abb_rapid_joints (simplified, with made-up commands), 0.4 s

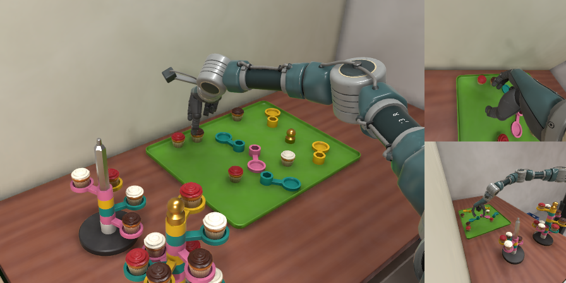R joints 91 65 -106 54 67 -53 73, 604 -637 134, 14 5 -99, 38 -92 1, 52, tips 15 14 124, 24 80 126, 7 81 126, -10 40 66, -22 39 59. Torso joints 696. Base. Camera 228 339 778, 26 -79 -56, -94 -34 4
MoveAbsJ [90.7,65.4,-106.3,54.3,66.6,-52.9,72.6], v10, fine, tool0;
g_MoveTo 51.5;
Set_thumb [14.8,13.9,123.9];
Set_index [23.8,80.1,125.6];
Set_middle [6.8,80.7,125.6];
Set_ring [-9.9,40.0,65.8];
Set_little [-21.6,39.3,59.2];
Set_torso [696.2];
Set_base [0.0,0.0,0.0];

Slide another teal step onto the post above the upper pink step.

MoveAbsJ [82.7,73.4,-104.7,54.0,65.2,-42.8,86.1], v300, fine, tool0;
g_MoveTo 51.6;
Set_index [23.8,80.6,125.5];
Set_middle [6.8,80.8,125.6];
Set_ring [-10.0,39.9,65.9];
Set_little [-21.4,39.4,59.2];
